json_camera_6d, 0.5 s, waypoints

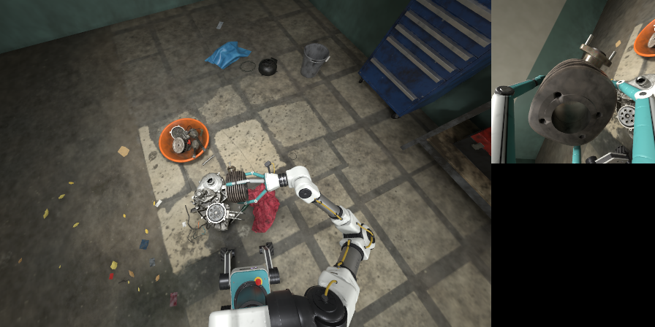R -51 109 748, -96 18 21, 26 31 92, 132, tips 0 -69 201, 55 47 198, -60 47 198. Base. Head -6 69. Camera 1536, 0 -35 -94
{"arm": {"position": [-0.051, 0.109, 0.748], "rotation": [-0.096, -0.935, 0.341, 0.257, 0.308, 0.916], "gripper": 0.132, "thumb": [0.000, -0.069, 0.201], "index": [0.055, 0.047, 0.198], "middle": [-0.060, 0.047, 0.198]}, "base": [0.000, 0.000, 0.000], "head": [-0.096, 1.200]}

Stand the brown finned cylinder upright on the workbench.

{"arm": {"position": [-0.049, 0.088, 0.686], "rotation": [-0.097, -0.936, 0.338, 0.266, 0.303, 0.915], "gripper": 0.117, "thumb": [0.000, -0.049, 0.202], "index": [0.014, 0.008, 0.193], "middle": [-0.015, 0.009, 0.194]}, "base": [0.000, 0.000, 0.000], "head": [-0.096, 1.200]}
